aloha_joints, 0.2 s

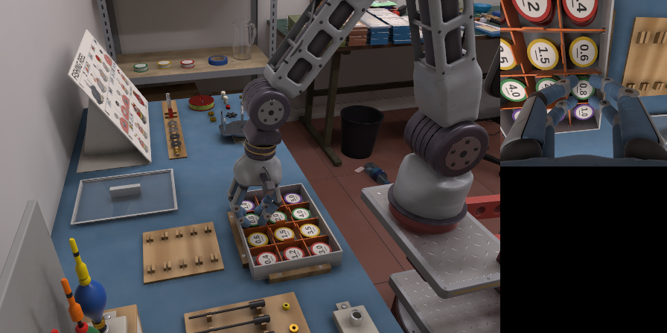R joints 1 14 129 1 31 -2, 742 -4 37, 10 1 -99, 99 1 10, 15, tips 19 -15 147, 18 16 147, -18 15 147, -18 -18 147. Torso joints 262. Camera 903 634 583, -20 -82 -54, -97 24 0
[0.014, 0.244, 2.256, 0.014, 0.540, -0.039, 0.12, 0.019, -0.015, 0.147, 0.018, 0.016, 0.147, -0.018, 0.015, 0.147, -0.018, -0.018, 0.147, 0.262]

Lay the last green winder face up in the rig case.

[0.015, 0.246, 2.254, 0.015, 0.540, -0.040, 0.16, 0.018, -0.019, 0.147, 0.018, 0.019, 0.147, -0.018, 0.018, 0.147, -0.018, -0.019, 0.147, 0.262]
